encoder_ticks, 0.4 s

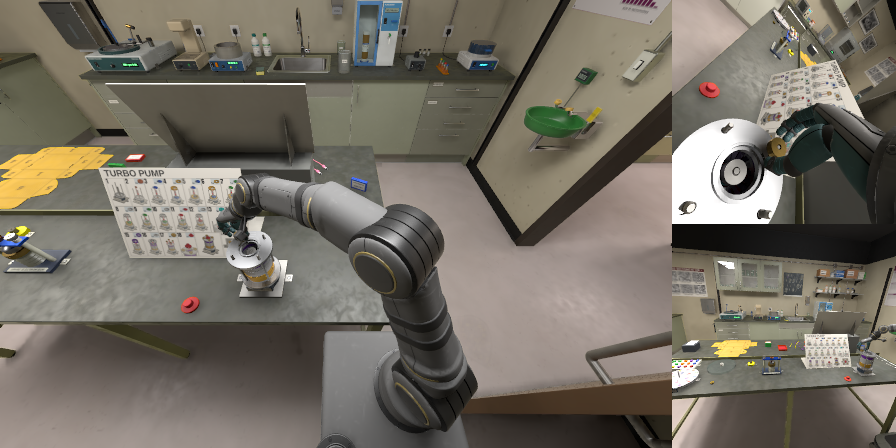R joints -38 24 11 88 16 33 -35, 388 428 200, 3 2 -100, 34 94 3, 33, tips 13 16 104, 20 62 105, 5 62 105. Torso joints 570. Base. Head 0 50. Camera 16 159 687, 64 0 -77, 0 -100 0
1616,2321,2176,3046,2233,2429,1655,33,13,16,104,20,62,105,5,62,105,570,0,0,2048,2049,2617

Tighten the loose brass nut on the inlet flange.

1759,2555,2355,2727,2285,2814,1150,33,13,16,104,20,62,105,5,61,105,570,0,0,2048,2049,2617
